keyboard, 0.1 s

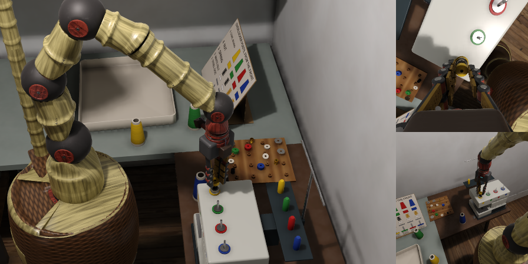R 52 1246 1123, -1 100 0, -77 0 -64, 24. Base. Camera 1521, 0 69 73, 100 0 0

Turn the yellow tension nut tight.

> e12 x3
